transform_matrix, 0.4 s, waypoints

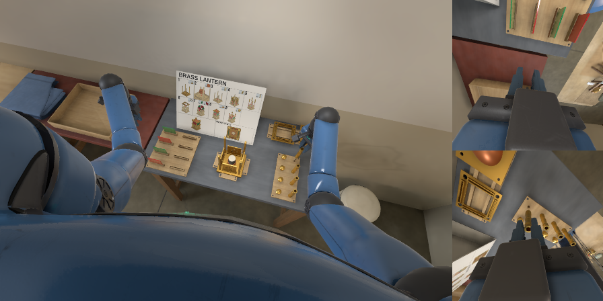R 577 -210 145, 0 0 -100, -71 -70 0, 17. L 501 544 175, 0 0 -100, -100 -1 0, 22. Base. Camera 92 16 940, 43 12 -89, 26 -97 0
right matrix: 0.705 -0.710 0.005 0.577 -0.710 -0.705 0.000 -0.210 0.003 -0.003 -1.000 0.145; gripper: 0.017
left matrix: 0.006 -1.000 -0.001 0.501 -1.000 -0.006 -0.004 0.544 0.004 0.001 -1.000 0.175; gripper: 0.022
base: 0.000 0.000 0.000

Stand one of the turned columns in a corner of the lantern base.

right matrix: 0.703 -0.709 0.058 0.568 -0.710 -0.705 -0.008 -0.159 0.047 -0.036 -0.998 0.224; gripper: 0.000
left matrix: 0.006 -1.000 0.000 0.501 -1.000 -0.006 -0.004 0.544 0.004 0.000 -1.000 0.176
